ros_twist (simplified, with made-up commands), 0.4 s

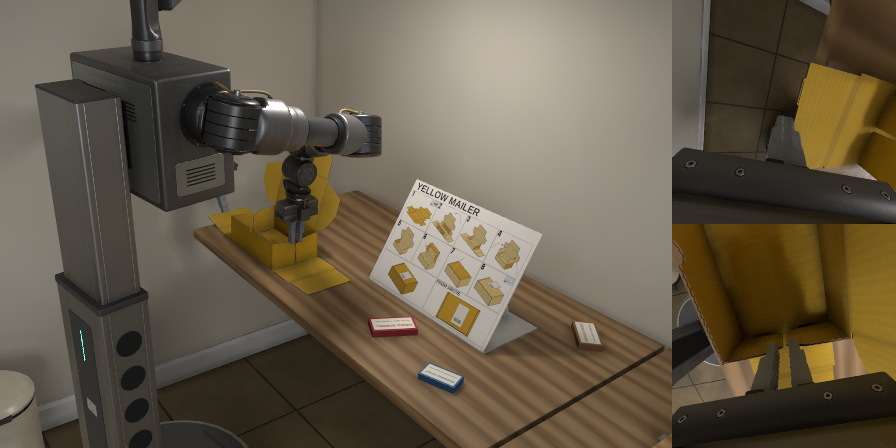R 453 -8 81, 2 9 -100, 99 -15 0, 14. L 511 403 15, 6 -32 -95, -14 -94 31, 0. Base. Camera -687 -1289 887, 65 64 -41, 71 -70 3

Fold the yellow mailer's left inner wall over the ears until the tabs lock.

right_twist: {linear: {x: 0.000, y: 0.001, z: 0.009}, angular: {x: 0.00, y: 0.00, z: 0.00}}
right_gripper: {position: 0.017}
left_twist: {linear: {x: -0.008, y: -0.047, z: 0.074}, angular: {x: -0.32, y: -0.06, z: 0.05}}
left_gripper: {position: 0.000}
cmd_vel: {linear: {x: 0.000, y: 0.000}, angular: {z: 0.002}}
